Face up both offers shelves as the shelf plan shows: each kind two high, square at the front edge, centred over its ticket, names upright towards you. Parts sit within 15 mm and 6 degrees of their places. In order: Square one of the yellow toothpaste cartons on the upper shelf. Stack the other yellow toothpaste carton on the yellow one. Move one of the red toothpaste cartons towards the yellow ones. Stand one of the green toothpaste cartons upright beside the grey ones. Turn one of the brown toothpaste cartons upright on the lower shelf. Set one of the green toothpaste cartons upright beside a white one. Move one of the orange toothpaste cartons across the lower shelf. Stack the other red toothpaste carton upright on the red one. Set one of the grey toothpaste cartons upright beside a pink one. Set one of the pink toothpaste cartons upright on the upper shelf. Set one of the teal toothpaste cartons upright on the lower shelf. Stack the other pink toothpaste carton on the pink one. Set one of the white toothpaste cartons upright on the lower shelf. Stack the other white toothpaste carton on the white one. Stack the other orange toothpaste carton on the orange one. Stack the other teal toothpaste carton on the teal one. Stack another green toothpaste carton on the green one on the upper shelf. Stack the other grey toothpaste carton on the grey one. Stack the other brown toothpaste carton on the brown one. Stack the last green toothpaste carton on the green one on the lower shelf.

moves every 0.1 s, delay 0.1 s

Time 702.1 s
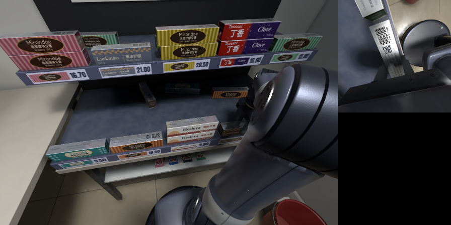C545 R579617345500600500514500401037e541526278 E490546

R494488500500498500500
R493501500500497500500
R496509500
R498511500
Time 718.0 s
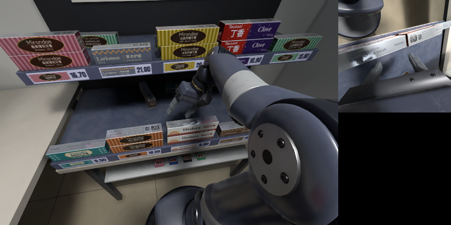C545 R511595344452587491416452476076e536526269 E490546

R535516525477538506500
R530515524477536508500
R526513523478534511500
R521512525481531515500
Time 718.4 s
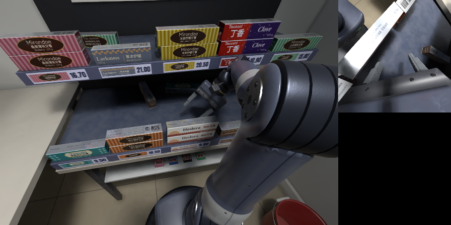C545 R528603356438578493430449551076e541527285 E490546

R518511529483528519500
R514509538485524522500
R511506548486519524500
R508503558486515523500
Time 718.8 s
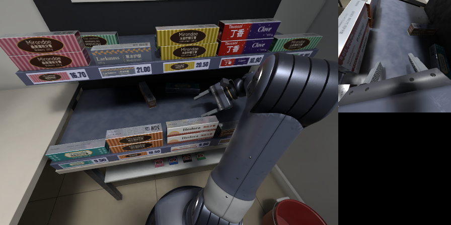C545 R536607369418557504473455585076e552533301 E490546

R505500563486511519500
R499499562485507511500
R496500561483506505500
R494501554483505499500
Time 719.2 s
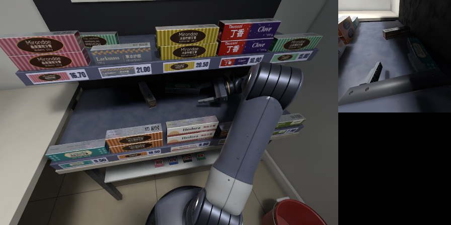C545 R538608395407535509499473596076e562548323 E490546

R494502544485503495500
R494502533488502494500
R495501523491502495500
R497500511496502497500
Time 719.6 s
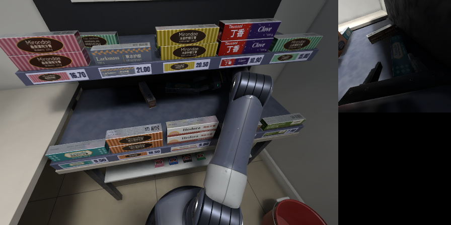C545 R536609415409541504503497600076e562561337 E490546

R498499503
hold
hold
R500499499500500500500
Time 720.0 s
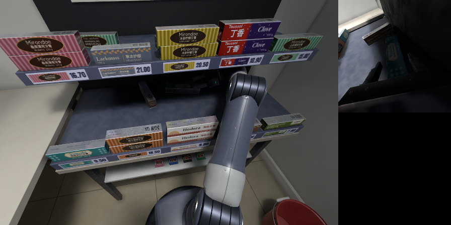C545 R535610418410543504505501600076e561563339 E490546

hold
R496505499
R490514499
R486519499
R487517500
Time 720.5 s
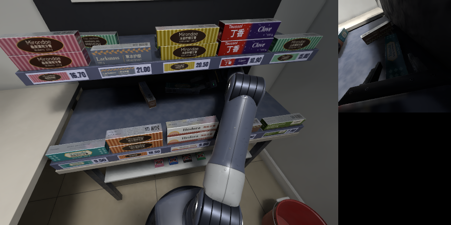C545 R533614418410543504505501600076e560563339 E490546

R491512500
hold
hold
hold
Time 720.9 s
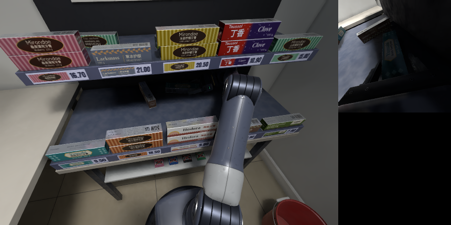C545 R530618418410543504505501600076e559564340 E490546

R500499499500500500460
R500499499500500500460
R500499499500500500460
R500499499500500500460
R500499499500500500460
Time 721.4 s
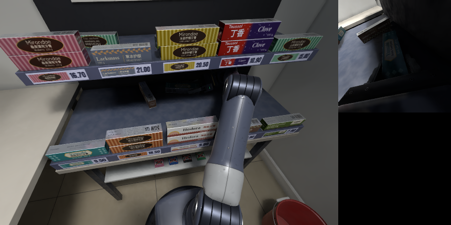C545 R530618418410543504505501600061e559564340 E490546

R500499499500500500490
R500499499500500500490
R500499499500500500490
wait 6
R499499498
hold
hold
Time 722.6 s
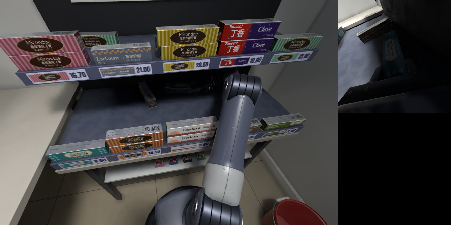C545 R529618418410543504505501600052e559564340 E490546

hold
R502491497503500500500
R506484493506499501500
R514485484513499502500
R522490474521498501500
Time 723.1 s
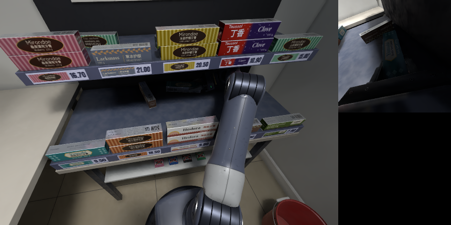C545 R530615417410543506505497600052e559561338 E490546

R529488464529497497500
R534485458535497493500
R537482454538496488500
R537479454537496484500
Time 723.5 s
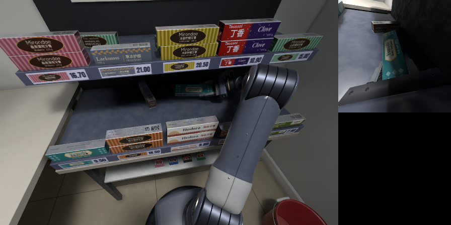C545 R545609400412541523499450587052e562548323 E490546

R537476457536494480500
R537475459535493477500
R535475465531492473500
R533474471527490470500
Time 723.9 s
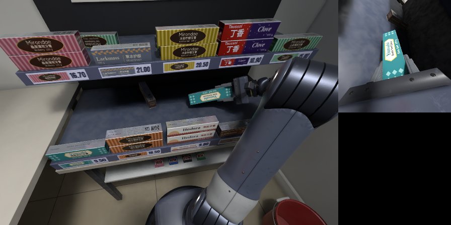C545 R559601384421548539477418553052e560535301 E490546

R531475477522489468500
R529478483516489467500
R526481488512489468500
R521485492508489472500
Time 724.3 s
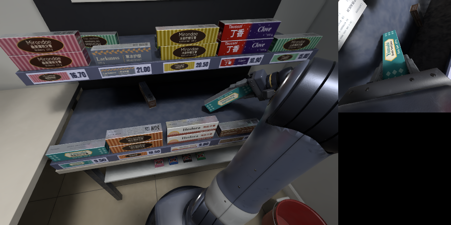C545 R572591374441565548434427518052e552529287 E490546

R517489495505491477500
R512493496503494483500
R506496498501497491500
hold
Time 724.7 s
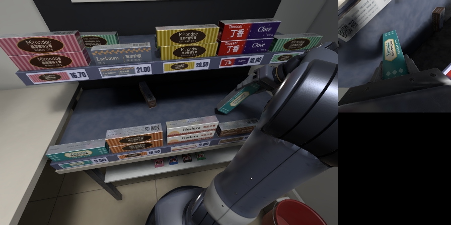C545 R580586371460578548411454502052e547527282 E490546

R500499500500500500500
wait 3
R500500500
R500501501
hold
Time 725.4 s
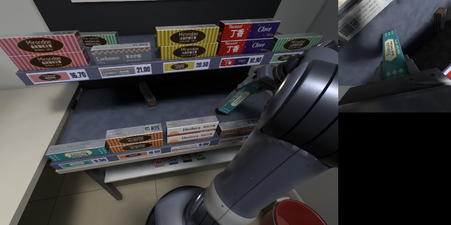C545 R581586371462579547410456501052e547527282 E490546

hold
hold
R505497498501497493500
R510496497501494485500
R513495496501492480500
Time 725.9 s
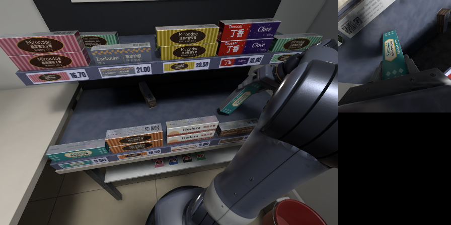C545 R582585371466582547407462498052e547527281 E490546

R515496495500490477500
R515499495499491479500
R511503497499493484500
R507509498499495490500
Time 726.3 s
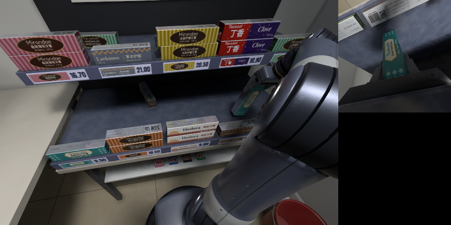C545 R588585369487589544401493485052e544527279 E490546

R503513499499498495500
R501511499
R500505500500500500535
R500501500
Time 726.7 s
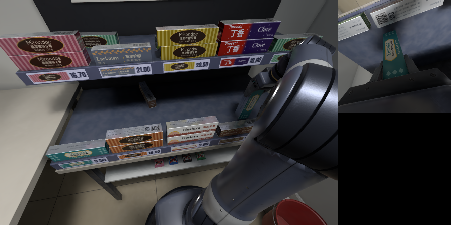C545 R589590369492590542402499482052e543526278 E490546

hold
hold
hold
hold
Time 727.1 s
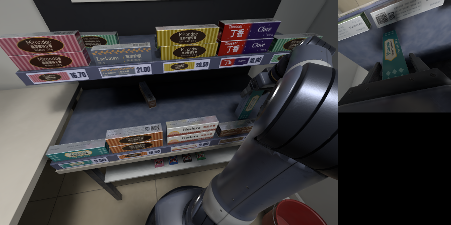C545 R589590369492590543402499482081e543526278 E490546

R500500500501501500500
R500500500506508500500
R500499499511516500500
R500497499516522500500
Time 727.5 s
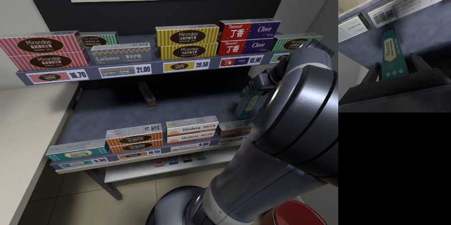C545 R589590369494588546401500487087e542526276 E490546

R500498500518525499500
R500498500519526497500
R500498499518526495500
R500498499515522494500
